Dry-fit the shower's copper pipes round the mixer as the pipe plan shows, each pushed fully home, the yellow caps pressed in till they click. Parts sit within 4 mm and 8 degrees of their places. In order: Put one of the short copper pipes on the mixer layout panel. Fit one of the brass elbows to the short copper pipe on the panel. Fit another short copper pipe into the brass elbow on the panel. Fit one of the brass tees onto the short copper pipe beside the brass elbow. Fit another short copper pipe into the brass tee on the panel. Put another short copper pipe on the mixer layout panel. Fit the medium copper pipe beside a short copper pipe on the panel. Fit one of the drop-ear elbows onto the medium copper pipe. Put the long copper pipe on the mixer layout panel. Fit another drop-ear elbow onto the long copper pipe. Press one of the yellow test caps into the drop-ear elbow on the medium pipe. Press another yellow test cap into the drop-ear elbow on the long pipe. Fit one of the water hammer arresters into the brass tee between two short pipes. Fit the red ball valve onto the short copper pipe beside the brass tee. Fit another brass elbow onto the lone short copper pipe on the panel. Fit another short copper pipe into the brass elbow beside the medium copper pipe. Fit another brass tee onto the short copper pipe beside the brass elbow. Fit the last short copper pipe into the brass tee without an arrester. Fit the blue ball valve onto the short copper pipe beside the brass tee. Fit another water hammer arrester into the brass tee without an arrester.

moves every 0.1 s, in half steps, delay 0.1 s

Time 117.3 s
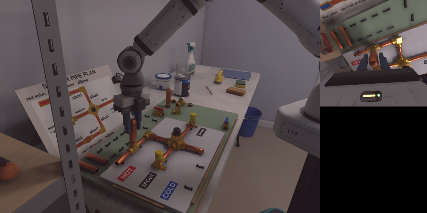C524 R481594411499600501568500574033e552474408

R500498500
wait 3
R500486500
R501468502
R501444504
R505430513500498500503
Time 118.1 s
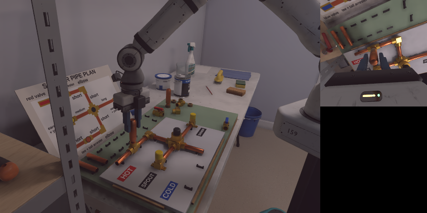C524 R481589411499600501568500574033e554471408

R511440534500496500500
R517464562499494498500
R524498593499490498500
R530524615500488500500
R535540626500488500500
